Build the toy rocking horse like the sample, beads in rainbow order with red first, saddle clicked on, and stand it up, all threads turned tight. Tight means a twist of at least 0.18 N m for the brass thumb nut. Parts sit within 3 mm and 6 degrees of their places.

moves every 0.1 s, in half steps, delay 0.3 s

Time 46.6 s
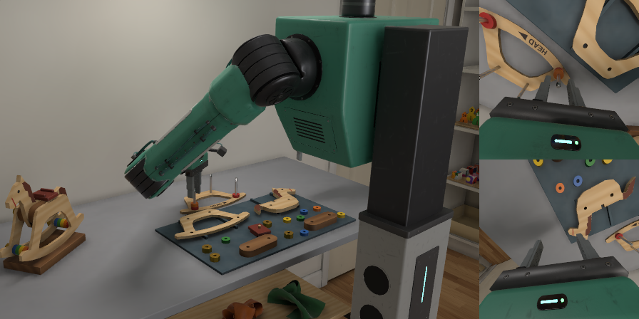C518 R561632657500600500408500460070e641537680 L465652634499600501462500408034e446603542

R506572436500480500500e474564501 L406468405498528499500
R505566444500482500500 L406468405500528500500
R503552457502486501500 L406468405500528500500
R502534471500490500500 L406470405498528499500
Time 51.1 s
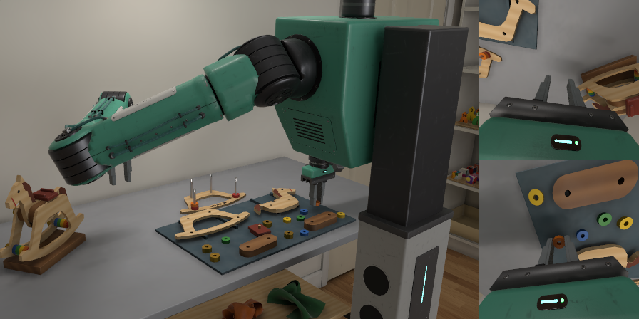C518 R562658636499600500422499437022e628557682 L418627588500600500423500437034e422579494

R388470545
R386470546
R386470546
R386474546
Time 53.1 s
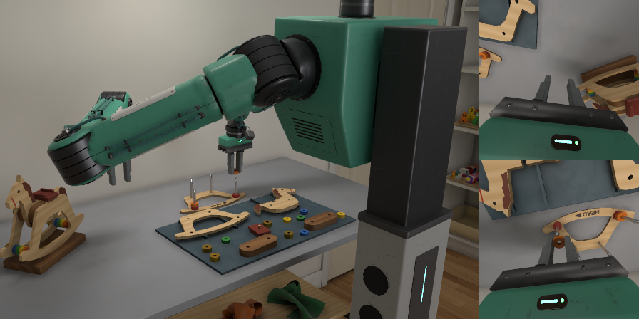C518 R499645661500600500422500437022e581551680 L418627588500600500423500437034e422579494

R508516496
R507520498
R506520499
R504520498
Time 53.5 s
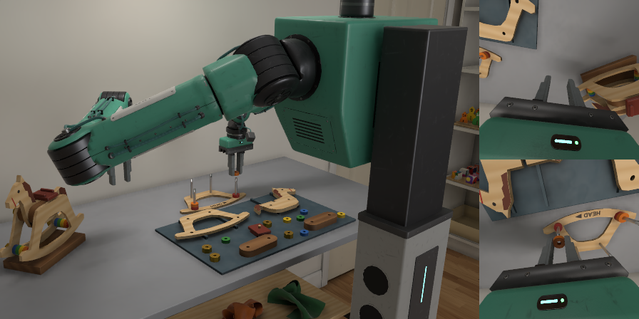C518 R500647661499600500422500437022e582552680 L418627588500600500423500437034e422579494

R503522500
R502518501
R502510501500500500500
hold
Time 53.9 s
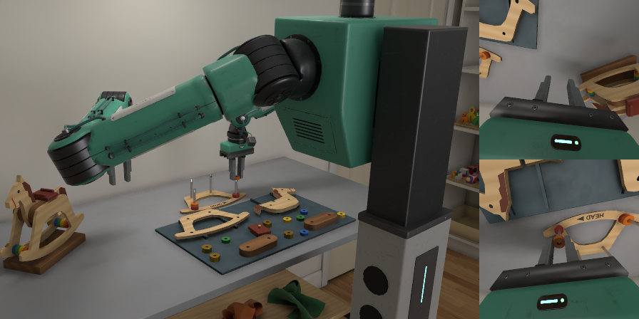C518 R500650661500600500422500437022e582554680 L418627588500600500423500437034e422579494

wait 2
R501514498
R501528498
R503544500
R503552500500500500500
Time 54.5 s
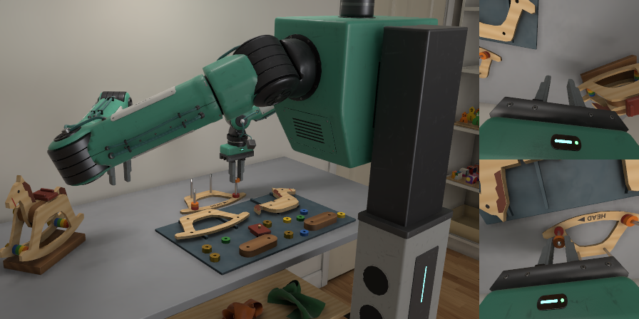C518 R500652661500600500422500437022e581556679 L418627588500600500423500437034e422579494

R503542500
R503526500500500500512
R502510501
hold
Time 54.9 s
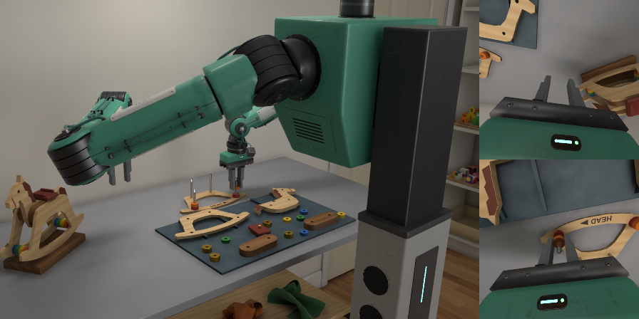C518 R500661661500600500422500437022e579561678 L418627588500600500423500437034e422579494

hold
R501502498
hold
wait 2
R506490495
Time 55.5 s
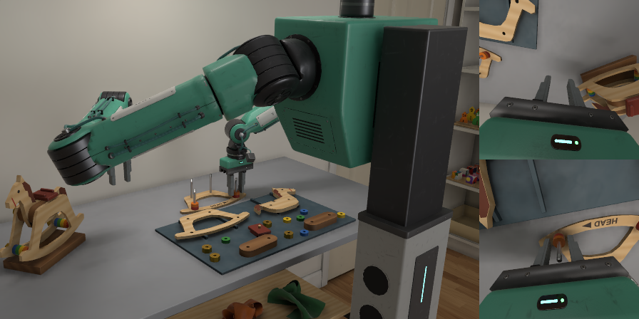C518 R500664661500600500422500437034e579562677 L418627588500600500423500437034e422579494

R513480487
R528468471
R542464452500498500500
R553470437500494500500
R559484429500492500500e523480510
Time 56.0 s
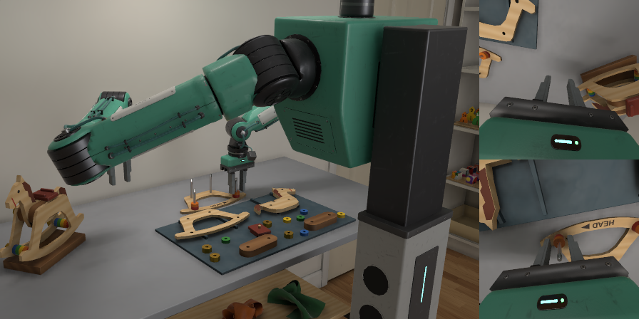C518 R502660658500600500422500437034e581560679 L418627588500600500423500437034e422579494

R563496425500490500500
R564502420500486500500
R566506420498486499500
R565506421498486499500
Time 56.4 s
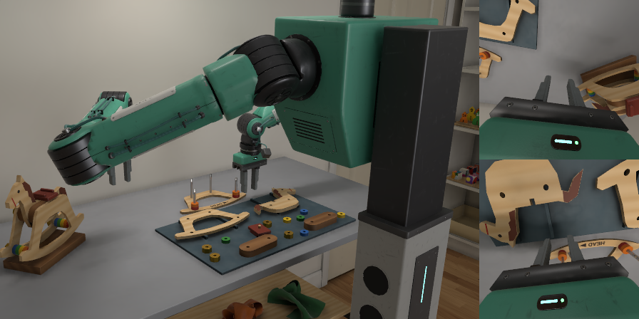C518 R514655644500600500426500433034e587556681 L418627588500600500423500437034e422578494

R565506421500486500500
R564506420500486500500
R561506423500486500500
R556506430500488500500e494514495
